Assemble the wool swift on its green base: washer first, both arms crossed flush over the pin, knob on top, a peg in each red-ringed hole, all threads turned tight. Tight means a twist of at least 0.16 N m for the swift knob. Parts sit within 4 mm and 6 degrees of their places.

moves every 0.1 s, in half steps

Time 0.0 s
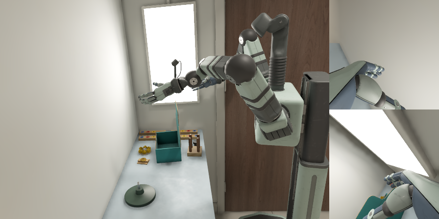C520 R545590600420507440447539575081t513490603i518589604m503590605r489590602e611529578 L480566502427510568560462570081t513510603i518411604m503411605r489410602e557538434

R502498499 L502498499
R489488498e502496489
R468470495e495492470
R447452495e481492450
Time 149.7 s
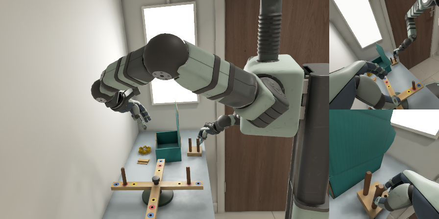C520 R537660552446584488479500598005t513527605i513552606m505536562r492534555e614585566 L479580448547588496491500400053t512493605i520428606m506428605r491466555e502517377

Rt501513495i502489496m500500497
Rr500500497
R501494497t501512496i502487496m500500497
R501470497m500500497r500500498
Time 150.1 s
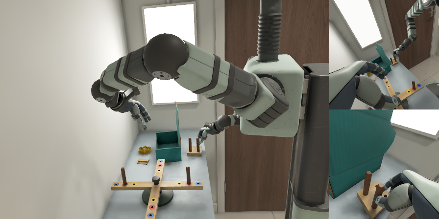C520 R537660552447584488479500598002t513529604i513552605m505536559r492534553e614585566 L479580448547588496491500400053t512493605i520428606m506428605r491466555e502517377

R498446490500498500500r500500498
R489442459500488500500m500500497r500500498
R478454427500476500500
R470472405500466500500m500500497r500500498e488548481
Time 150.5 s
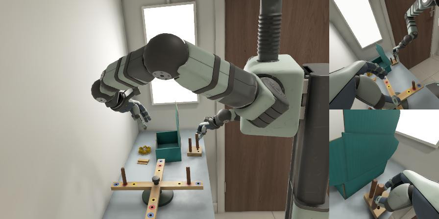C520 R535650544448584484471500596002t513529604i514551605m505536556r492534550e613583567 L479580448547588496491500400053t512493605i520428606m506428605r491466555e502517377

R465486393500462500500e485562472
R466494389500462500500
R466496389500462500500m500501499r500501498
R463496392500464500500
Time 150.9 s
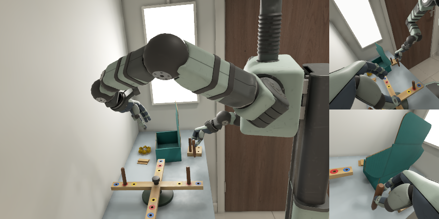C520 R528648522454584471446500584003t513529604i514551605m505537554r492534549e609596561 L479580448547588496491500400053t512493605i520428606m506428605r491466555e502517377

R457492394501466502500e459556466
R447490400500470500500e449552462
R436484411500476500500m500501499r499501499e436546462
R420478437500490500500e423540461
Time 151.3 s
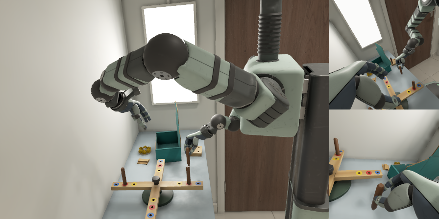C520 R517646501462584462430500571003t513529604i514551605m505538553r492535547e598607552 L479580448547588496491500400053t512493605i520428606m506428605r491466555e502517377

R406472468498506501500e414532460
R401468504498522501500e407516465
R407468531500532500500e402498473
R414472544500536500500
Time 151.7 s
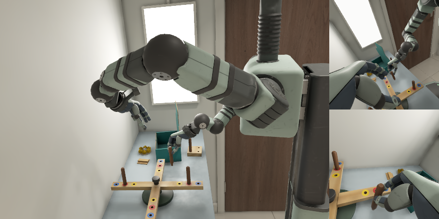C520 R496640500457584466439500579003t513529604i514551605m505538552r491536547e579611545 L478580448547588496491500400053t512493605i520428606m506428605r491466555e502517377

R422480543500534500500
R446504532500526500500
R470524518500514500500
R492524507
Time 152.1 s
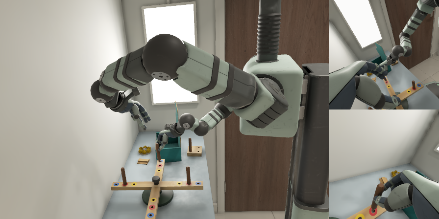C520 R484640507452584474454501589003t513529604i514551605m505538552r491536547e571612540 L478581448547588496491500400053t512493605i520428606m506428605r491466555e502517376

R501508504501502502500
hold
R502498499
hold
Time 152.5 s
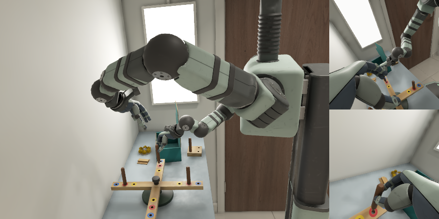C520 R483642508451584475455500589003t513529604i514551605m505538552r491536547e572613539 L479580448547588496491500400053t512493605i520428606m506428605r491466555e502517376

R504500499
R506502498503500501500
R508506499
R509508501503500503500t502512496r500501500
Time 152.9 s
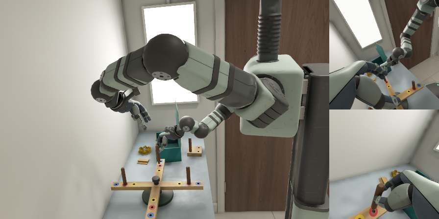C520 R483642507451584476455499589003t513529604i514551605m505538552r491536547e571612539 L479580448547588496491500400053t512493605i520428606m506428605r491466555e502517376

R510510498
R506508500
R504508499
R504508499e512514487
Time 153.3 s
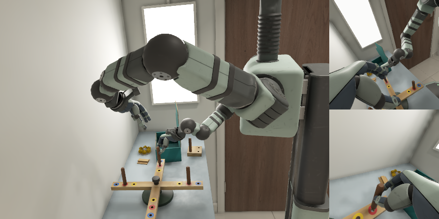C520 R484645508450584477455498589003t513529604i514551605m505538552r491537547e572613539 L479580448547588496491500400053t512493605i520428606m506428605r491466555e502517376

R504508499
R504510499
R504510499
R504510499
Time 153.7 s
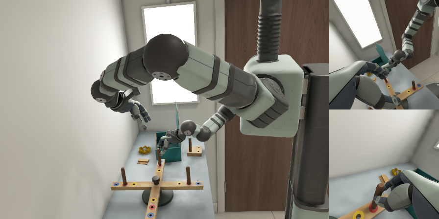C520 R484647507450584477455498589003t513529604i514551605m505538552r491537547e574615538 L479580448547588496491500400053t512493605i520428606m506428605r491466555e502517376

R502508499
R502508499
R502508499
R504506499
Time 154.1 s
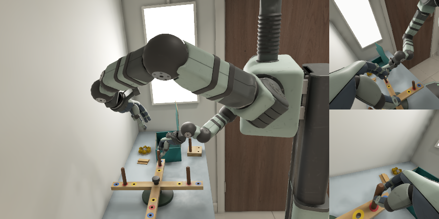C520 R484649507450584477455498589003t513529604i514551605m505538552r491537547e575616537 L479580448547588496491500400053t512493605i520428606m506428605r491466555e502517376

hold
hold
hold
hold
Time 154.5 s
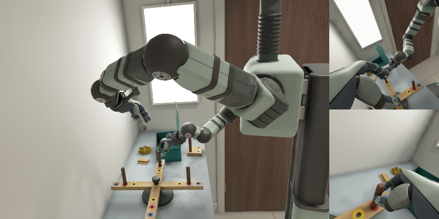C520 R484650507450584477455498589003t513529604i514551605m505538552r491537547e575616537 L479580448547588496491500400053t512493605i520428606m506428605r491466555e502517376

hold
R503496501
hold
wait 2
Rt501506499i501493498
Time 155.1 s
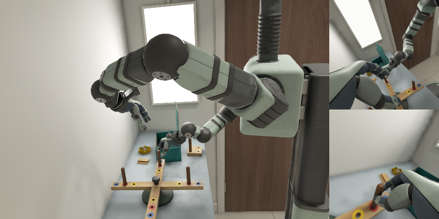C520 R484649508450584477455498589003t514529604i514551605m505538552r491537547e575616537 L479580448547588496491500400053t512493605i520428606m506428605r491466555e502517376

Rt499500500i500499500
Rt500499500i500501500
Ri500501500
Rt500500499i500501500
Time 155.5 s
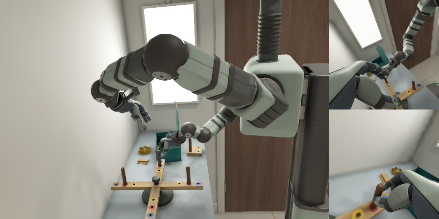C520 R484649508450584477455498589006t513527604i513553606m505538552r491537547e575616537 L479580448547588496491500400053t512493605i520428606m506428605r491466555e502517376

Rt500499500i500501500
Rt500495500i500505500
Rt500493500i500507499m500501503r500499504
Ri499505500m500498506r501497505
Rt499496500m500499505r500499505
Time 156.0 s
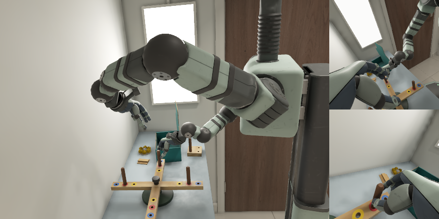C520 R484650508450584477455498589015t513521604i513559605m505538555r491535550e575616537 L479580448547588496491500400053t512493605i520428606m506428605r491466555e502517376

Rm500500505r500499505
Rm500500502
R511482500m500500502r500499503
R527454503m500500502
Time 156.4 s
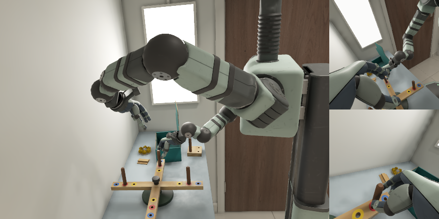C520 R485649508450584477455498589017t513519604i513560606m505537559r491534554e575615538 L479581448547588496491500400053t512493605i520428606m506428605r491466555e502517376

R531442492499498503500
R526456477498496501500
R519470467m500500501
R517474466501498497500e405396520
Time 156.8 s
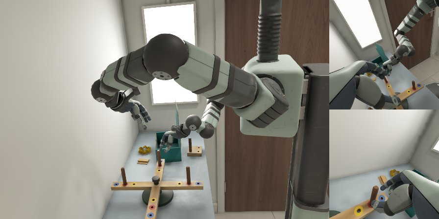C520 R490640504450583475453499588017t512519604i513560606m505537561r491534555e558598546 L479580448547588496491500400053t512493605i520428606m506428605r491466555e502517376

R515474471
R523474459499498498500m500499501e450434498
R540470437499496498500e442428484
R560478434499498498500e439428470
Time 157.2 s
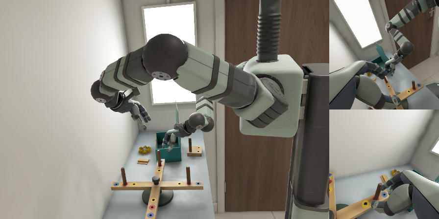C520 R494635496451584475452498588016t512519604i513560606m505537562r491534555e544580546 L479581448547588496491500400053t512493605i520428606m506428605r491466555e502517376

R583504470498506501500
R596534515497512499500
R594550545497516499500
R589554560499518498500
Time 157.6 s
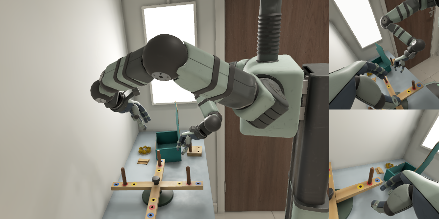C520 R511639496450583478458499591016t512519604i513560606m506536562r491534555e535568540 L478581448547588496491500400053t512493605i520428606m506428605r491466555e502517376

R583550571500518500500
R579544577499516498500
R571534584497516499500
R564522593497514499500e498482501
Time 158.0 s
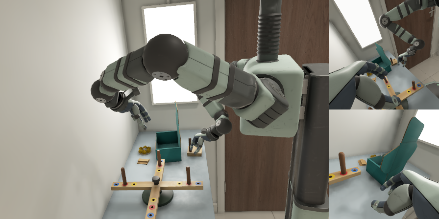C520 R525648510448584483467499594016t512519604i513560606m506536562r491534555e534566538 L479580448547588496491500400053t512493605i520428606m506428605r491466555e502517376

R552506602500512500500
R542494608500512500500
R532482610499510498500
R523474611499508498500
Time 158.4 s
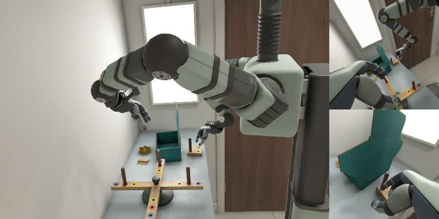C520 R535648534447583486475500597016t512519604i513560606m506536562r491534555e531557536 L479581448547588496491500400053t512493605i520428606m506428605r491466555e502517376

R519474611500506500500
R510484599502506499500
R493506565
R486524537500504500500e553460617
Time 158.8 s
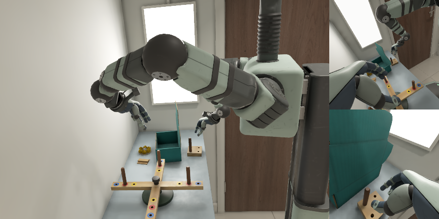C520 R535646553447584489478500598016t512519604i513560606m506536562r491534555e527554527 L478581447547588496491500400053t512493605i520428606m506428605r491466555e502517376

R492520518e546470587
R498506507e521484533
hold
hold
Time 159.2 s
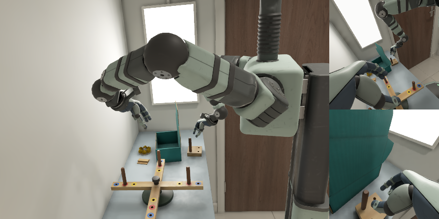C520 R533649556446584489479500598016t512519604i513560606m506536562r491534555e532550537 L479580449547588496491500400053t512493605i520428606m506428605r491466555e502517376

hold
hold
hold
R507500502
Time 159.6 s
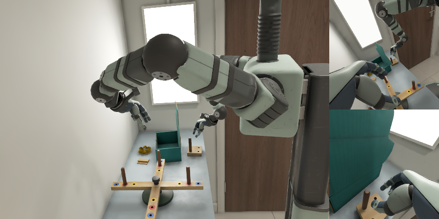C520 R533649555447584489479500598016t512519604i513560606m506536562r491534555e532550537 L479581448547588496491500400053t512493605i520428606m506428605r491466555e502517376

R507500502
hold
hold
hold
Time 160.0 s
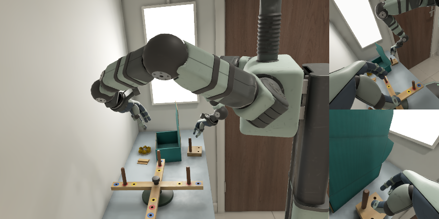C520 R534649555447584489479500598016t512519604i513560606m506536562r491534555e532551536 L479581448547588496491500400053t512493605i520428606m506428605r491466555e502517376

R494514500
R480528499
R473536497
R475536497
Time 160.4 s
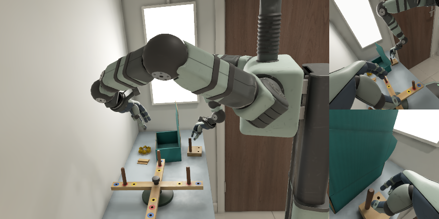C520 R530654555446584489479500598016t512519604i513560606m506536562r491534555e541550549 L479580448547588496491500400053t512493605i520428606m506428605r491466555e502517376

R480532497
R483526496
R490514497
hold
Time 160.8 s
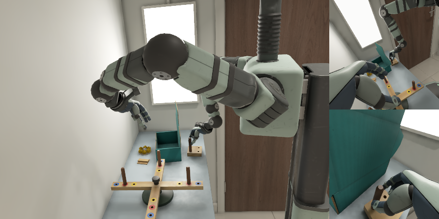C520 R526659555447584489479500598016t512519604i513560606m506536562r491534555e546554555 L479580448547588496491500400053t512493605i520428606m506428605r491466555e502517376

hold
hold
hold
R501498497
R500498496
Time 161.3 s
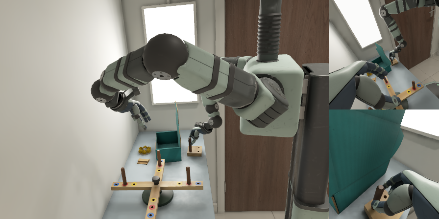C520 R526659554447584489479500598016t512519604i513560606m506536562r491534555e546554555 L479580448547588496491500400053t512493605i520428606m506428605r491466555e502517376

hold
R502500499
R502500499
hold
Rt500501500i500497499
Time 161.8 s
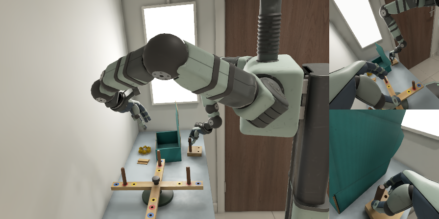C520 R526659554447584489479500598016t512519604i513560606m506536562r491534555e547554555 L479580448547588496491500400053t512493605i520428606m506428605r491466555e502517376

Rt500505500i500493500
Rt500508500i500493500
Rt500510500
Rt500504500i501494500
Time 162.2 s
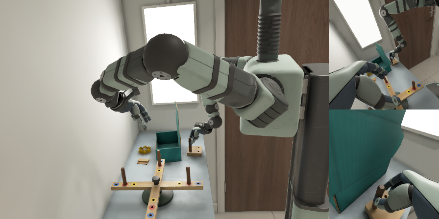C520 R526659554447584489479500598005t513527605i513553606m506536562r491534555e547554555 L479580448547588496491500400053t512493605i520428606m506428605r491466555e502517376

Rt500504500
Rt500502499i501494498
Rt501508497i501491496m500500498r500500498
R502494499t502513496i502487495m500500497
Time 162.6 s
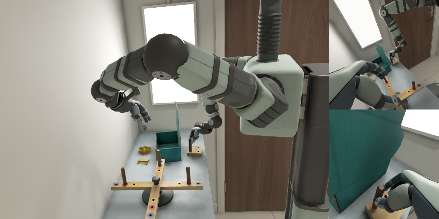C520 R526659554447584489479500598004t512526604i513550605m506536561r491534554e547554555 L479580448547588496491500400053t512493605i520428606m506428605r491466555e502517376

R501470497t502513496i502489496r500500497
R503444492500498500500m500500497
R509434462500492500500i502489496m500500497r500500498
R515438428500486500500r500500498
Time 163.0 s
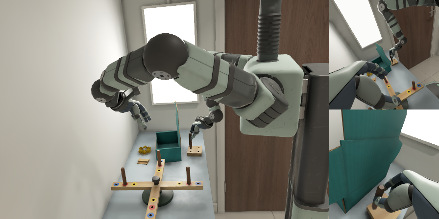C520 R527649549447584487476500597004t513527604i514550605m506537558r491534552e546546554 L479580448547588496491500400053t512493605i520428606m506428605r491466555e502517376

R519450405500480500500
R515464394500478500500m500500497r500501498
R500476389500474500500
R484480392499474503500r500501498
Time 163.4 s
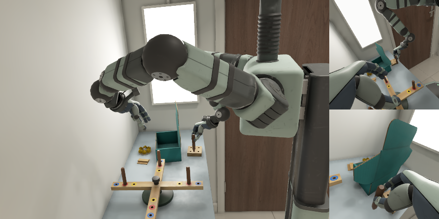C520 R528642527450584478460500592004t513527604i514550605m506537555r491535549e538544545 L478581448547588496491500400053t512493605i520428606m506428605r491466555e502517376

R470484394499472503500m500501498r500501498
R459486394498472501500
R452488396500472500500
R446490399500472500500
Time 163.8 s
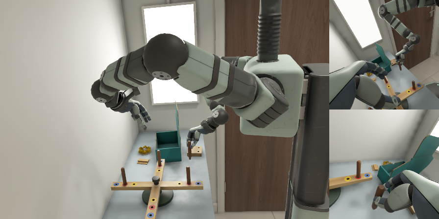C520 R520639504456584469443500582004t513527604i514550605m506538553r491535548e543553551 L479580448547588496491500400053t512493605i520428606m506428605r491466555e502517376

R442490400498472501500
R439490403499472503500
R440492410499472503500
R444494416499474503500
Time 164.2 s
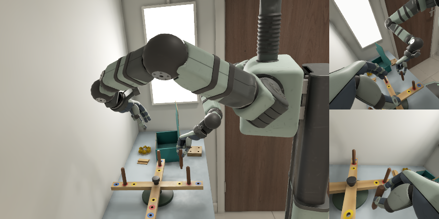C520 R509638486462584462430501571004t513527604i514550605m506538553r491535548e550577554 L479580448547588496491500400053t512493605i520428606m506428605r491466555e502517376

R446494422499476503500
R447494424499478503500
R445496423501478502500
R441496418501476502500
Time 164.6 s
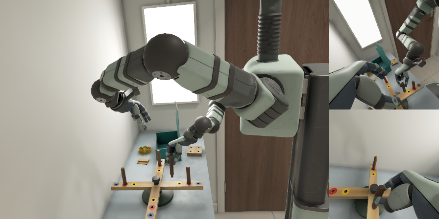C520 R496636468469584456418500557004t513527604i514550605m506538553r491535548e563606542 L479580448547588496491500400053t512493605i520428606m506428605r491466555e502517376

R437496409501474502500
R436498407499474503500e520570364
R436498405498472501500e500544367
R440502410498474501500e485520382
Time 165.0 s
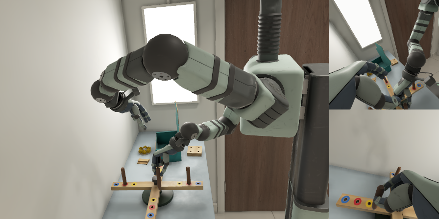C520 R485636451477584451410500543004t513527604i514550605m506538553r491535548e568621516 L479581448547588496491500400053t512493605i520428606m506428605r491466555e502517376

R448508419498478501500e475502407
R465524443498484501500
R482534470498490501500
R496524489
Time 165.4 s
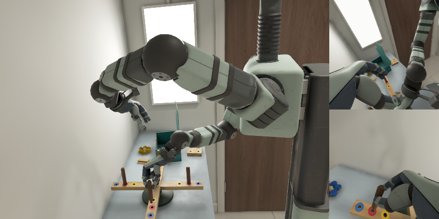C520 R476641438484584448405501531004t513527604i514550605m506538553r491535548e564622502 L478581448547588496491500400053t512493605i520428606m506428605r491466555e502517376

hold
R503498501501500502500t503513496r500501499
R503498501
hold
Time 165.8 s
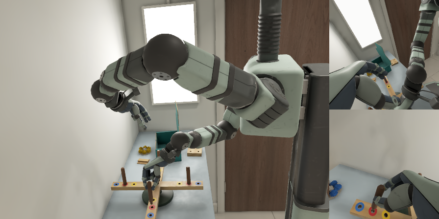C520 R476641438483584448405500531004t514527604i514550605m506538553r491536547e564621503 L479580448547588496491500400053t512493605i520428606m506428605r491466555e502517376

hold
R503502501
R503508501499500498500
R501510502
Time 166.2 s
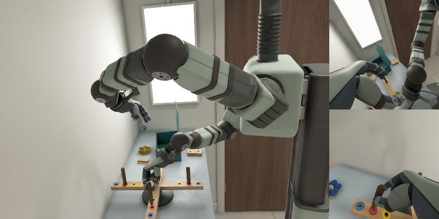C520 R476642438484584448405500531004t514527604i514550605m506538553r491536547e564621503 L479581448547588496491500400053t512493605i520428606m506428605r491466555e502517376

R501508502
R503510501
R504510500502500499500
R503510501
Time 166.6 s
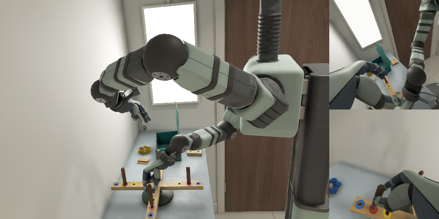C520 R476644438484584448405501531004t514527604i514550605m506538553r491536547e564621503 L478581448547588496491500400053t512493605i520428606m506428605r491466555e502517376

R503508501
R503508501
R503508501
R503510501
